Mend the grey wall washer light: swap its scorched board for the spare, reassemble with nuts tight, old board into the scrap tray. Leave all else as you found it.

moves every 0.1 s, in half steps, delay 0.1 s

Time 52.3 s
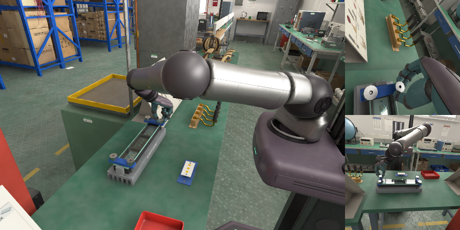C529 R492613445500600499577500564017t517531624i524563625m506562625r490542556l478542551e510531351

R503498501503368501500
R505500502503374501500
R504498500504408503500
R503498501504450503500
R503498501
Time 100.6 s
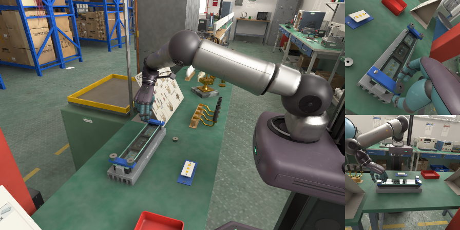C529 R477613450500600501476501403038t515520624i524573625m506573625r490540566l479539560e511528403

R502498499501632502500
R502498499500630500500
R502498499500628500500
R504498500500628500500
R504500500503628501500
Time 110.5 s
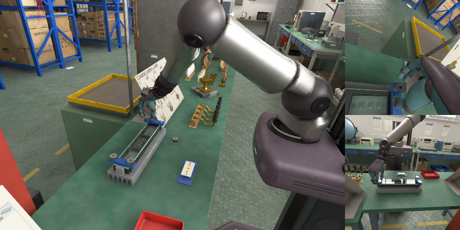C529 R477613450500600500426500567037t515521624i524572625m507572625r490540566l479540559e516507366

Rt500504500i500495500m500495500
R503498501500498500500i500495500m500495500
Rt500503500i500495500m500495500
Rt500504500i500494500m500495500
R503500501498490501500i500494500m499500500
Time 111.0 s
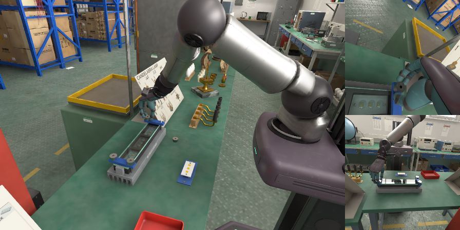C529 R477613450501600500425500566024t515526624i524565626m507565625r490540566l479540559e516507366

R503500501498456501500t500504500i500499499
R503500501500416500500i499497499m500497499e486520561
R504500503500386500500t501508498i499494498m500493498r500500498l500500498
R504498503501374502500t501514495i498490497m500490496r500500497
R504498503498372501500t501516495l501500497e489536604
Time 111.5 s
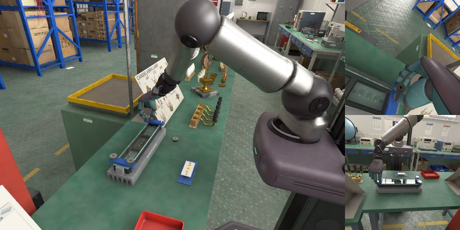C529 R477613450501600500409501541019t515529625i524562626m506564626r490540566l479540559e514509374

R505498502498372501500t500517495i498490497m500491497r500500497
R505498502498372501500r500500497l501501498
R505498502498370501500l500500498
R504498503498370501500i499491497m500492497r500500497l500500498
R504498503497368499500
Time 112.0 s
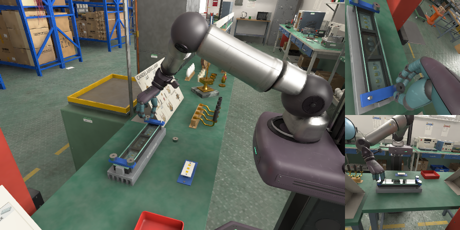C529 R477613450500600501418501443017t516529624i524560625m506561625r490540561l479540555e512517394

R504498503497366499500t499517495r500501497l500501498
R504498503499364498500
R504498503500364500500
R503498501500362500500r500501498l500501498
R503498501500362500500
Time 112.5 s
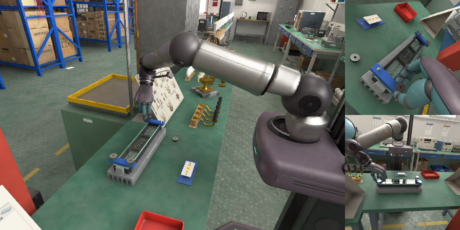C529 R477613450500600501502501400017t515530624i525560625m507562626r490541558l478541553e511530405

R501498502499362498500
R500498500501362497500r499501499
R500498500501362497500
R499498498502362499500
R502498499502362499500
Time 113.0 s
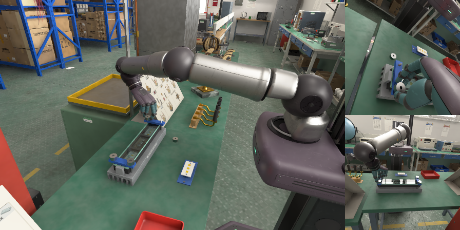C529 R477613450499600500586501449017t515530624i525560625m507562626r490542556l478542551e507539397

R501498497502360499500e486494347
R501500497501360497500e498502339
R501498497501360497500e510506337
R502498499502360499500
R502498499503360501500
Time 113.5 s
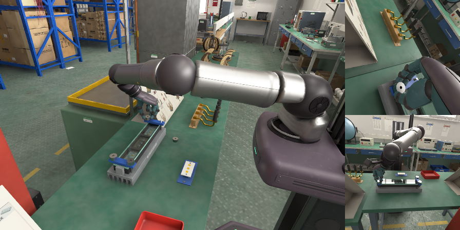C529 R477613450499600499589501546016t515530624i525560625m507562626r490542556l478542551e505537367

R503498498503362501500
R503498498503362501500
R503500498503370501500
R503498498504406500500
hold
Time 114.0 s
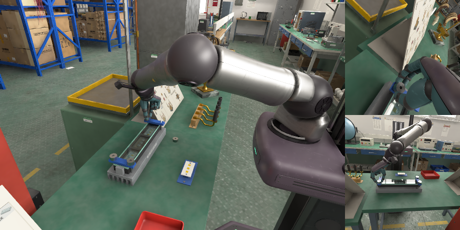C529 R477613450500600498508502600017t515529624i525560625m507562626r490542556l478542551e512520353

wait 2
Rt501517494r500501500
hold
Rt501509498i499496499m500495498
Rt500500501i500499500m500499500r500499500
R504496498t500498500i500502500m500502500
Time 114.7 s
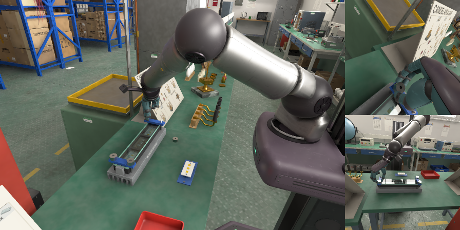C529 R477613450501600500487500599017t515529624i525561626m507562626r490543556l478542551e515513356

Rt500496500i500504500m500504500
R504498500498526501500t500490499i500512499m500511499r500499502l500499501
R503498501498568501500t500492500i500513499m499511499r500498503l500499503
R501498502500606500500t500495500i499509499m499507499r500499506l500499503
R498498501502628499500i499502500m500501500l501499506
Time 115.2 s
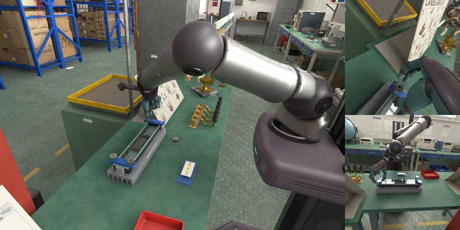C529 R477612450500600499509501600038t515520624i525573625m506574625r490540558l478541553e513518353

R500498500502636499500t500501500m500499500r500500503
R504498503502638499500t500501500r500500502l501499504
R505498502502638499500r500500502l500499502
R505498502499636498500r500500502
R504498503499634498500r500500502l500500501
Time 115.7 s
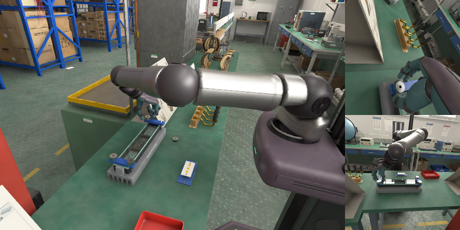C529 R477612450499600501588500547038t515521624i524573625m506574625r490540564l478539559e505540361

R504498503497634499500r500500502
R504498503498634501500
R505498502498636501500e522492639
R505496502498636501500e528472624
R504494503497638502500e534454602
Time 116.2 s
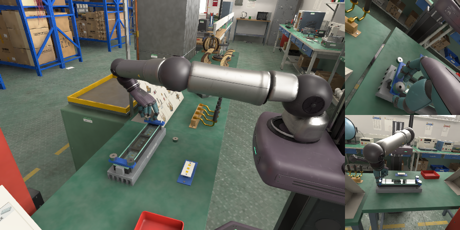C529 R477613450500600502588500452038t515521624i524573625m506574625r490540566l478539560e505543391

R504494503497640504500
R503496501497642504500
R500496500499642503500
R500496500498640501500
R500496500499640503500
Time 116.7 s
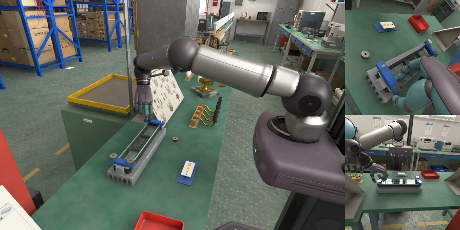C529 R477613450500600501505501400038t515521624i524573625m506574625r490540566l478539560e510533404

R500498500499638503500
R502498499499636503500
R502498499499632503500
R503498501500628500500
R503498501500626500500
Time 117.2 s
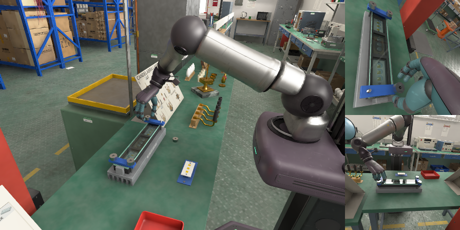C529 R477612450500600500418500443038t515521624i524573625m506574625r490540566l478539560e512518396

R504498500502626499500
R504500500503626501500
R503500498502628499500e508474390
R504500500502632499500
R503498501503612501500
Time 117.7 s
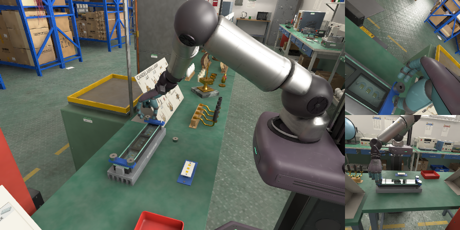C529 R477613450501600499405501532038t515521624i524573625m506574625r490540566l478539560e514509378

R501496502504570503500
hold
hold
hold
hold
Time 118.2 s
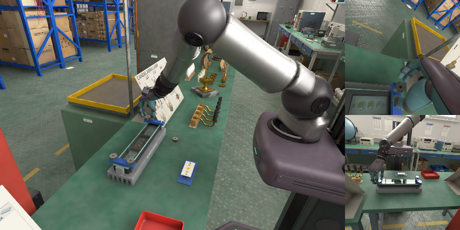C529 R477613450499600500426500567038t515521624i524573625m506574625r490540566l478539560e516507367

R502500499t500504500i499496500m500495500
R503500501499498498500
Rt500504500i500496500
R503500501t500504500i500496500m500495500
R502500499500498500500i500496500m500495500
Rt500504500i500496500
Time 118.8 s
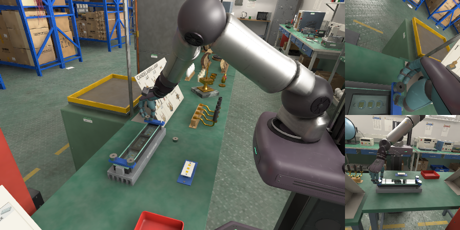C529 R477613450500600500425501567028t515525624i524569625m506568625r490540566l478539560e516507367

Rt500504500i500496500m500495500
R503498501500492500500t500504500i500496500m501500500
R503500501500456500500t500501500i500496500m500501500e490512524
R503500501500416500500i500499500m500498499
R502500503500386500500t500507498i499498499m499494498r500500499l501500499
